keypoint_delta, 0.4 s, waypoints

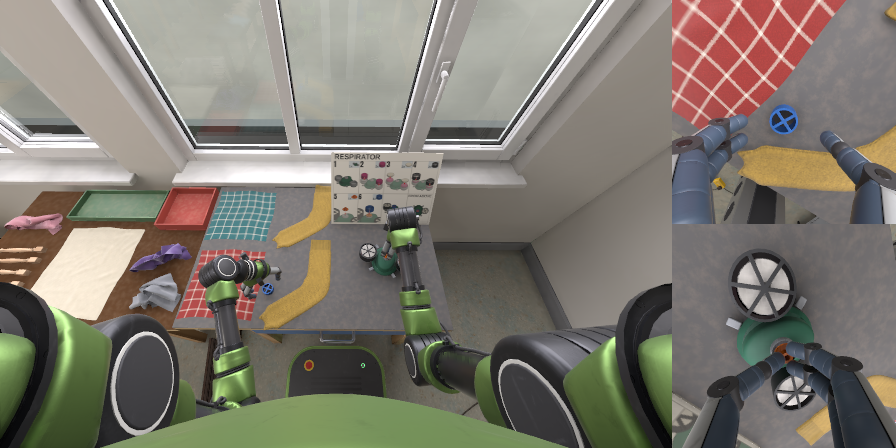R 192 798 388, -11 97 -21, -46 -24 -85, 1, tips 0 -8 144, 12 11 146, -12 9 146. L -247 816 270, 0 100 0, 83 0 57, 79, tips 0 49 145, 12 -47 147, -12 -47 147. Base. Head 0 57. Camera 1633, 0 84 54, 100 0 0

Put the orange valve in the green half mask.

R500502500498499496502501504t500501500i500499500m500499500 L500500500504500503496500498t500499500i500499500m500500500 B500500500
